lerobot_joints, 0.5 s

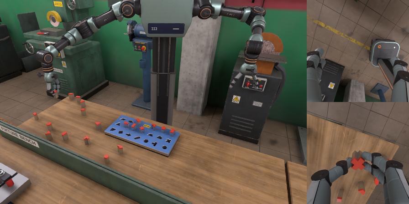R joints -7 67 58 74 -72 153, 323 -714 109, 0 -1 -100, -100 7 0, 15, tips 0 -17 145, 12 15 146, -12 15 146. L joints -23 84 112 -104 70 -66, 368 465 191, 0 0 -100, 0 -100 0, 126, tips 0 75 145, 12 -74 147, -12 -74 147. Torso joints 909. Base. Camera 1420 -60 730, -85 -1 -53, -2 100 0
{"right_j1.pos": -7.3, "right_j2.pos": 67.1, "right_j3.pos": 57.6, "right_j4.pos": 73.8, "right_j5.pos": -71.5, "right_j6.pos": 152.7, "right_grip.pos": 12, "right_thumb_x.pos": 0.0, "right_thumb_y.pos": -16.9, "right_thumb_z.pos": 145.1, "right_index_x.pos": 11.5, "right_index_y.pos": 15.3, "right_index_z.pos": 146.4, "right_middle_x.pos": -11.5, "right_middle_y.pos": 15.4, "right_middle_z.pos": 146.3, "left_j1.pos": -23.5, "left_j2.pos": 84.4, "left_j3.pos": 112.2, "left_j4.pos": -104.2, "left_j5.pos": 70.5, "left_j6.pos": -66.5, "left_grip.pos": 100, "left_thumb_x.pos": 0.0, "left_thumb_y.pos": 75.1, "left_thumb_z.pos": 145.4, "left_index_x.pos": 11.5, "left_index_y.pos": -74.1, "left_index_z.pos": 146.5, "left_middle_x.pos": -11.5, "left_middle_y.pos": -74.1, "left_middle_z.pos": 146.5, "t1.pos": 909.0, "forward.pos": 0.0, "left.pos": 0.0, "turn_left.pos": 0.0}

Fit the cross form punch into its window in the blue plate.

{"right_j1.pos": -7.0, "right_j2.pos": 67.0, "right_j3.pos": 57.4, "right_j4.pos": 74.0, "right_j5.pos": -71.7, "right_j6.pos": 152.4, "right_grip.pos": 1, "right_thumb_x.pos": 0.0, "right_thumb_y.pos": -6.3, "right_thumb_z.pos": 141.3, "right_index_x.pos": 11.5, "right_index_y.pos": 6.8, "right_index_z.pos": 143.6, "right_middle_x.pos": -11.5, "right_middle_y.pos": 6.9, "right_middle_z.pos": 143.5, "left_j1.pos": -20.7, "left_j2.pos": 80.5, "left_j3.pos": 111.7, "left_j4.pos": -106.4, "left_j5.pos": 74.4, "left_j6.pos": -67.8, "left_grip.pos": 100, "left_thumb_x.pos": 0.0, "left_thumb_y.pos": 75.2, "left_thumb_z.pos": 145.4, "left_index_x.pos": 11.5, "left_index_y.pos": -74.1, "left_index_z.pos": 146.5, "left_middle_x.pos": -11.5, "left_middle_y.pos": -74.1, "left_middle_z.pos": 146.5, "t1.pos": 909.0, "forward.pos": 5.6, "left.pos": 0.1, "turn_left.pos": 0.9}
